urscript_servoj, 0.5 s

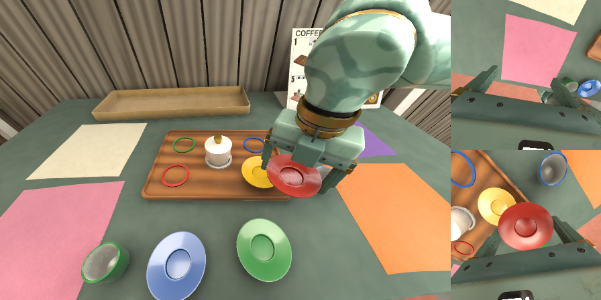R joints 132 44 -86 130 -107 117 -95, 424 -157 106, -1 -2 -100, -60 -80 2, 101. L joints 40 133 -6 121 164 -99 50, 397 398 182, 0 0 -100, 0 -100 0, 110. Torso joints 105. Base. Head -6 46. Camera 266 -8 352, 69 -7 -72, -10 -100 0
servoj([2.2974, 0.7720, -1.5007, 2.2689, -1.8639, 2.0436, -1.6661]) # right
rq_move(20) # right
servoj([0.7031, 2.3240, -0.0966, 2.1180, 2.8569, -1.7300, 0.8641]) # left
rq_move(0) # left
set_torso([0.105])
set_base([0.000, 0.000, 0.0000])
set_head([-0.0991, 0.8010])

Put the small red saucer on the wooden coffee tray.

servoj([2.2638, 0.3718, -1.4916, 2.0509, -1.8711, 1.9724, -1.6237]) # right
rq_move(32) # right
servoj([0.7039, 2.3231, -0.0975, 2.1176, 2.8577, -1.7302, 0.8635]) # left
set_head([-0.0980, 0.8012])
